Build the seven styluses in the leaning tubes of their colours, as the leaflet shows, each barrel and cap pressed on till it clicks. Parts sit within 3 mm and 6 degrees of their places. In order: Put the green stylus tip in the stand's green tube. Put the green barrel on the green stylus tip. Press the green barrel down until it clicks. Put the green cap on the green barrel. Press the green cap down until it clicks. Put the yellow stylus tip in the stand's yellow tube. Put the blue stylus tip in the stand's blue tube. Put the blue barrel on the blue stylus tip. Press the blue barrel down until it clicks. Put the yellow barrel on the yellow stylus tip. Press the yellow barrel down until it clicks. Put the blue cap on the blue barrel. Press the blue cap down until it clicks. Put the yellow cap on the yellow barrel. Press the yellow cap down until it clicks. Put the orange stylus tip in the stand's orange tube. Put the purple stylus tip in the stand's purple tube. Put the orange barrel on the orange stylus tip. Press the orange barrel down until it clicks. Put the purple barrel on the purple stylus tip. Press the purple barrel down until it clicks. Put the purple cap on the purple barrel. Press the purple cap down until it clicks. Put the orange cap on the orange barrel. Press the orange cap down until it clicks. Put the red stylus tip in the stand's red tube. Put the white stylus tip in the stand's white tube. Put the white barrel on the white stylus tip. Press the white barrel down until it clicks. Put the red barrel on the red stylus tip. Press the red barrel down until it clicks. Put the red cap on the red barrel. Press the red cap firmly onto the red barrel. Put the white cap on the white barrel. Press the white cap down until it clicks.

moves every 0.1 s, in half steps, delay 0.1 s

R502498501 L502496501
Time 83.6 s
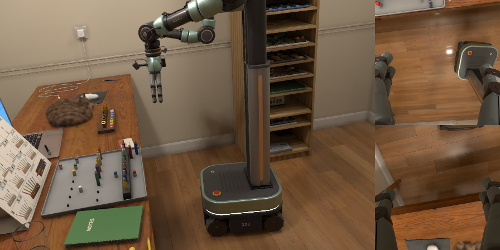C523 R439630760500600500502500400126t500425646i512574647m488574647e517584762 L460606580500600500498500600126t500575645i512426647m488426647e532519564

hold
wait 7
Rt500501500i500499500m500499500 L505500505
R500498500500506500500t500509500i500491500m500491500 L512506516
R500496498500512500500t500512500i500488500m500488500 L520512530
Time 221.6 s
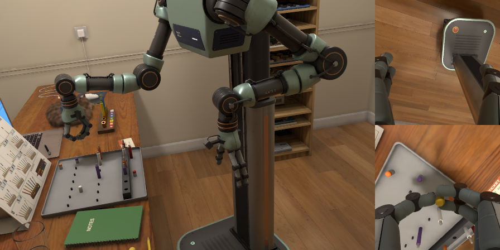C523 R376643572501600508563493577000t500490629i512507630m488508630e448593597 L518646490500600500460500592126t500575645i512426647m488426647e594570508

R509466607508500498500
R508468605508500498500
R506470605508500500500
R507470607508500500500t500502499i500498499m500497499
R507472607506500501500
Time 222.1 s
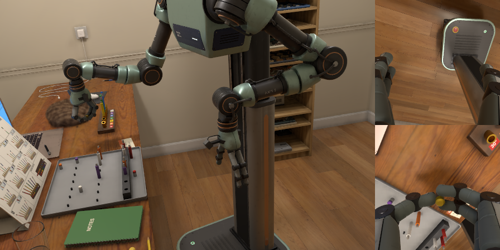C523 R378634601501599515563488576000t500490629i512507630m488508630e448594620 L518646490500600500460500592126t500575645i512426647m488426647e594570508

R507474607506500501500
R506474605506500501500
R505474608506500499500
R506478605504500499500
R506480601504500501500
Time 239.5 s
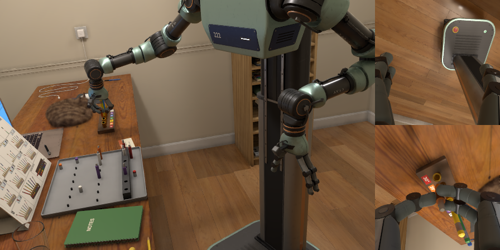C523 R384641635489594532403483517000t500491629i512507630m488508630e465569636 L563646474500600500445500584126t500575645i512426647m488426647e634570504

R495498524
R499498506
hold
hold
hold
hold
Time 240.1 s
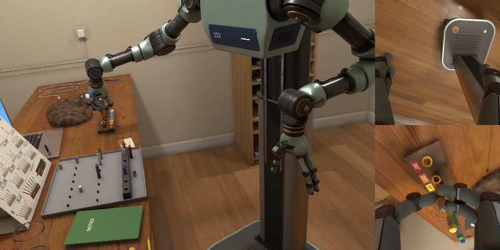C523 R382641642489593534402483513000t500491629i512507630m488508630e465567637 L563646474500600500445500584126t500575645i512426647m488426647e634570504

R501498498
hold
R501496498
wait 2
R502504500500500502500
R502510501503498503500
R503518503
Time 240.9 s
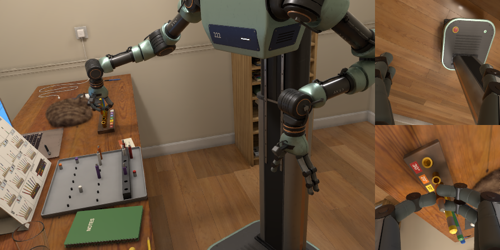C523 R382642641488593535402482513000t500491629i512507630m488508630e465567637 L563646474500600500445500584126t500575645i512426647m488426647e634570504

R501524506502500501500
R500526508
R500526508
R500528510
R500530510
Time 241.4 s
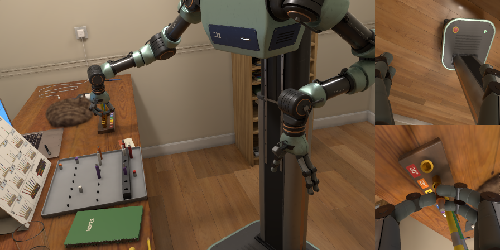C523 R382649644487592536402482512000t500491629i512507630m488508630e465571633 L563646474500600500445500584126t500575645i512426647m488426647e634570504

R498524509
R499520506i500497499
R501510504t500501499i500500499m500499499
Rt500496500i500505500m500505500
Rt500492501i500509500m500508500
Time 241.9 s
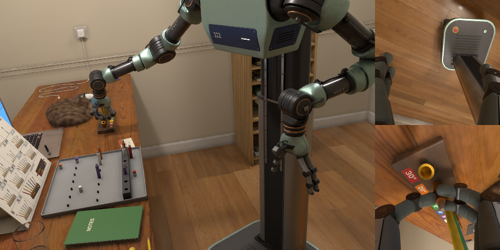C523 R382654646487592536402481512000t500491629i512507630m488508630e464574630 L563646474500600500445500584126t500575645i512426647m488426647e634570504

Ri500509501m500508501
Ri500508501m500507501
Ri500503501m500503500
Rm500501500
Ri500499500
hold
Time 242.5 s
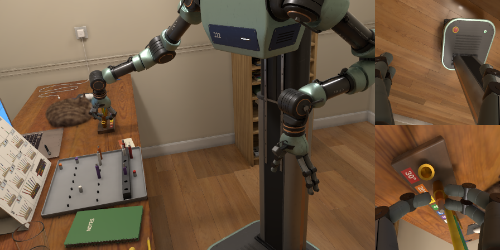C523 R382655646487592536402481512017t500483630i512517631m488517631e464574630 L563646474500600500445500584126t500575645i512426647m488426647e634570504

hold
R503482493
R507462484
R512438471
R519428459498498499500
R526438436495498497500
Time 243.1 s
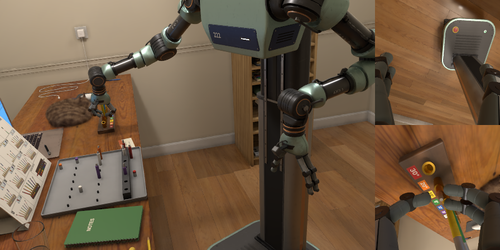C523 R383647642487592536403481512017t500483630i512516631m488516631e466571634 L563646474500600500445500584126t500575645i512426647m488426647e634570504

R533454412493498496500
R538472399491496496500
R541486394490496494500
R541494394490496494500
R537498397490496494500
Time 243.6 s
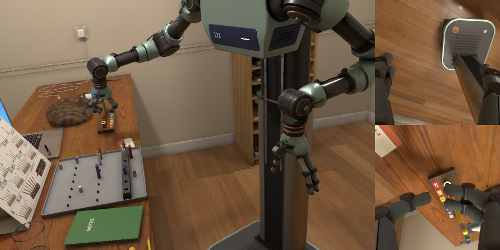C523 R392637619488595530402485510016t500483630i512516631m488516631e469570637 L563646474500600500445500584126t500575645i512426647m488426647e634570504

R539502396490496494500
R540502392490496494500
R540504392491496496500
R541506394491496496500
R541508394490496494500
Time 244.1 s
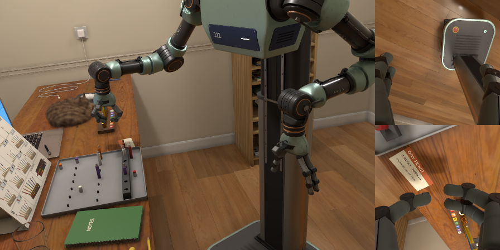C523 R402638591492597521401490507016t500483630i512516631m488516631e473584623 L563646474500600500445500584126t500575645i512426647m488426647e634570504

R539508396490496494500
R541508394489496496500
R541508396489496496500
R541508396491496496500
R541510394491496496500
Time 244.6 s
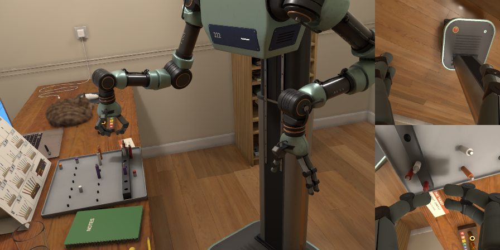C523 R413640563495599511400495504016t500483630i512516631m488516631e480596600 L563646474500600500445500584126t500575645i512426647m488426647e634570504

R539510396491496496500
R539512396491496496500
R538512399491496496500
R536510407491496498500
R529508430494498499500
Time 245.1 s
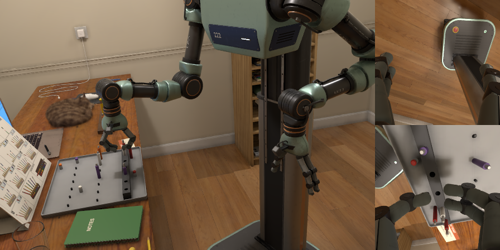C523 R424644534499600503400499501016t500483630i512516631m488516631e489599575 L563646474500600500445500584126t500575645i512426647m488426647e634570504

R520506452496498499500
R509502477
hold
hold
hold
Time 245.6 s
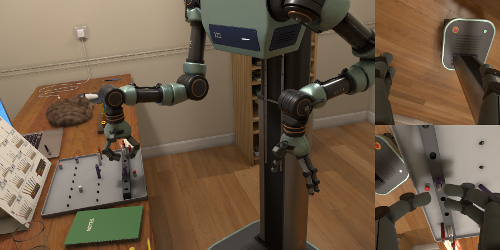C523 R428645522500600500400500499016t500483630i512516631m488516631e493598566 L563646474500600500445500584126t500575645i512426647m488426647e634570504

hold
hold
R501500504
R501500506
hold
hold
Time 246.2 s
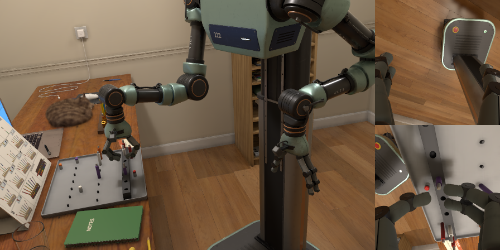C523 R428645523500600500400500499016t500483630i512516631m488516631e493598566 L563646474500600500445500584126t500575645i512426647m488426647e634570504

hold
R500512502
R500528502
R502540501
R502544501
R500540500
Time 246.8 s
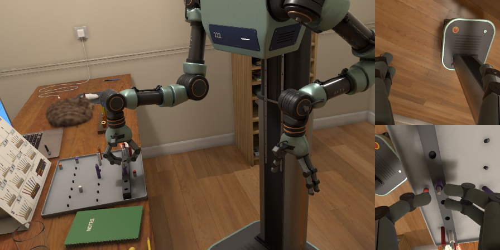C523 R428651523500600500400500499016t500483630i512516631m488516631e494599567 L563646474500600500445500584126t500575645i512426647m488426647e634570504

R500532500
R500516500
hold
hold
Rt500504500i500496500m500496500
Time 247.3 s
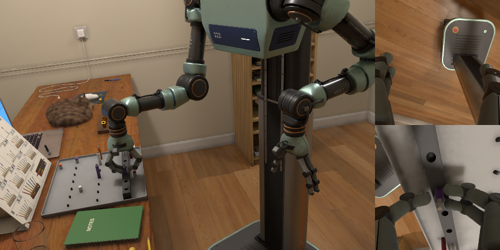C523 R428658523500600500400500499016t500483630i512516631m488516631e493599568 L563646474500600500445500584126t500575645i512426647m488426647e634570504

Rt500505500i500495500m500495500
Ri500495500m500495500
Rt500504500i500495500m500495500
Rt500503500i500495500m500495500
Rt500503500i500495500m500495500
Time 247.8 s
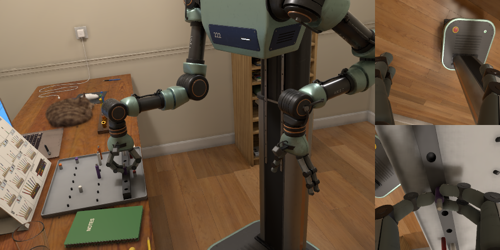C523 R428658523500600500400500499005t500488630i512510631m488511631e494599568 L563646474500600500445500584126t500575645i512426647m488426647e634570504

Rt500499500i500495500m500495500
Rt500501499i500499499m500499499
Rt500503497i500499498m500499498
Rt500505497i500498498m500498498
hold
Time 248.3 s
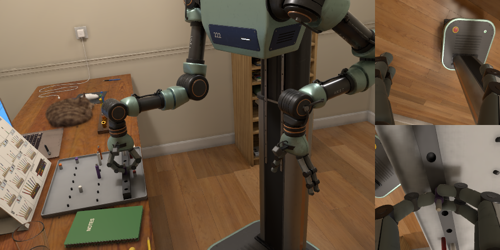C523 R428658523500600500400500499002t500489629i512507630m488508630e494599568 L563646474500600500445500584126t500575645i512426647m488426647e634570504

Rt500504498i500497498m500496498
hold
hold
R500482502i500497499
R500466502m500497499
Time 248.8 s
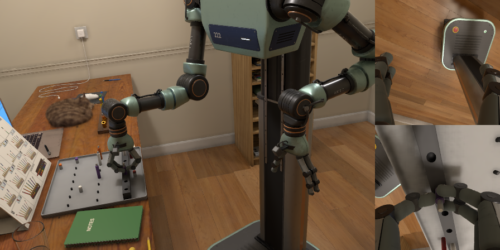C523 R428657523500600500400500499000t500490629i512507630m488507630e494599568 L563646474500600500445500584126t500575645i512426647m488426647e634570504

R497452507
R492444516498500499500
R480450544496500499500
R468460571494500499500
R462474589492500500500
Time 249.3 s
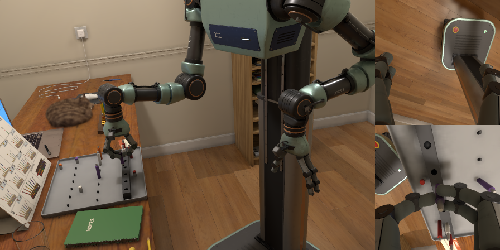C523 R425645529500600498400500499000t500490629i512507630m488507630e491599571 L563646473500600500445500584126t500575645i512426647m488426647e634570504

R461482598492500500500
R466490599491500498500
R468494600489500498500
R473498601490500500500
R475498603492500500500
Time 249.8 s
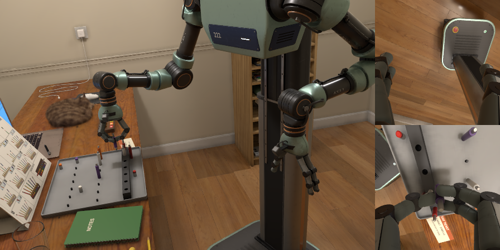C523 R415642555500599490400500499000t500490629i512507630m488507630e480595603 L563646474500600500445500584126t500575645i512426647m488426647e634570504

R478500600492500500500
R482502590492500500500
R488500571494500499500
R494500545
R499500521
